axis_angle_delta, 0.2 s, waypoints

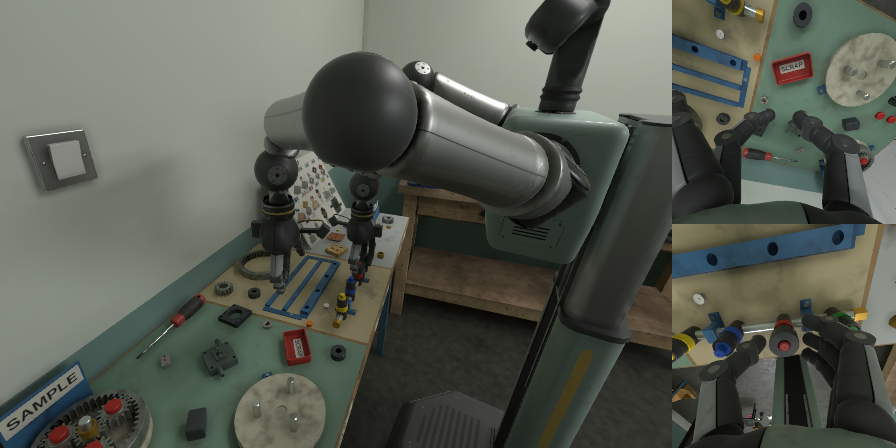R 420 81 78, 1 -1 -100, 12 -99 1, 42, tips 0 -31 145, 23 29 146, 0 30 146, -23 29 146. L 469 361 172, -1 0 -100, -43 90 1, 20, tips 0 19 145, 23 -102 129, 0 -18 147, -23 -102 129. Base. Camera 120 790 553, 43 -80 -42, -88 -48 3

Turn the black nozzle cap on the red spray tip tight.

right position: -0.1 0.0 0.0; rotation: 0.00 0.02 1.00 27.0; gripper: 4.3; thumb: 0.0 0.0 0.0; index: 0.0 0.0 0.0; middle: 0.0 0.0 0.0; ring: 0.0 0.0 0.0
left position: 0.0 -0.1 0.0; rotation: -0.68 0.73 0.12 0.4; gripper: 2.0; thumb: 0.0 0.0 0.1; index: 0.0 0.0 0.0; middle: 0.0 0.0 0.0; ring: 0.0 0.0 0.0
base: 0.0 0.1 0.0
